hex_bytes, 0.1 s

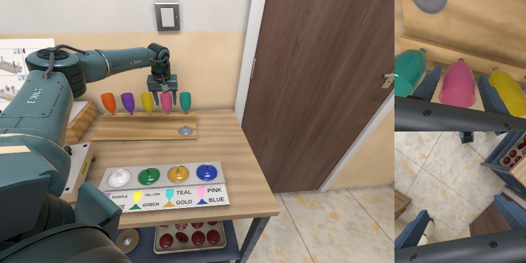R 401 118 61, 0 100 0, -82 0 57, 110. L -133 352 659, -2 97 25, -100 0 -6, 63. Base. Head 35 38. Camera 451, 0 61 79, 100 0 0

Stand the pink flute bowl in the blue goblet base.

8008008008008008000007E98018488008008006E0800800800800800
